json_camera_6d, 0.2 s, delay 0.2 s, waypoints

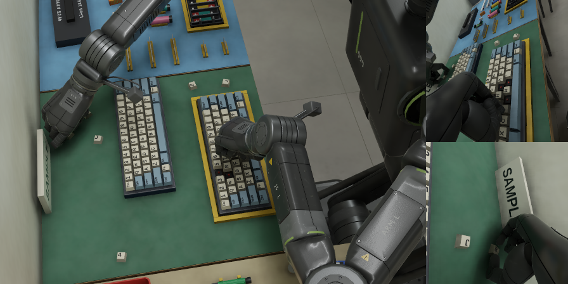R -315 -17 1374, -28 40 87, -52 70 -49, 8, tips 18 30 107, 18 63 108, 6 43 74, -10 40 66, -21 39 59. L 60 27 1290, 1 57 82, 63 63 -45, 0, tips 21 -44 80, 17 -47 124, 6 -44 74, -10 -40 66, -23 -39 60. Base. Camera 1115, -1 -58 -82
{"right": {"position": [-0.315, -0.017, 1.374], "rotation": [0.808, 0.589, -0.004, -0.516, 0.705, -0.487], "gripper": 0.008, "thumb": [0.018, 0.030, 0.107], "index": [0.018, 0.063, 0.108], "middle": [0.006, 0.043, 0.074], "ring": [-0.010, 0.040, 0.066], "little": [-0.021, 0.039, 0.059]}, "left": {"position": [0.060, 0.027, 1.290], "rotation": [0.773, -0.524, 0.359, 0.635, 0.631, -0.446], "gripper": 0.000, "thumb": [0.021, -0.044, 0.080], "index": [0.017, -0.047, 0.124], "middle": [0.006, -0.044, 0.074], "ring": [-0.010, -0.040, 0.066], "little": [-0.023, -0.039, 0.060]}, "base": [0.000, 0.000, 0.000]}

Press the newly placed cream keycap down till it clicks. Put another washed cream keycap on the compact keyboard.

{"right": {"position": [-0.317, -0.015, 1.379], "rotation": [0.809, 0.588, -0.007, -0.516, 0.704, -0.487], "gripper": 0.001, "thumb": [0.018, 0.034, 0.106], "index": [0.018, 0.058, 0.108], "middle": [0.006, 0.043, 0.073], "ring": [-0.010, 0.040, 0.066], "little": [-0.022, 0.039, 0.059]}, "left": {"position": [0.061, 0.038, 1.307], "rotation": [0.767, -0.528, 0.364, 0.641, 0.625, -0.445], "gripper": 0.000, "thumb": [0.021, -0.044, 0.081], "index": [0.017, -0.048, 0.125], "middle": [0.006, -0.044, 0.074], "ring": [-0.009, -0.040, 0.066], "little": [-0.022, -0.039, 0.060]}, "base": [0.001, 0.000, 0.000]}
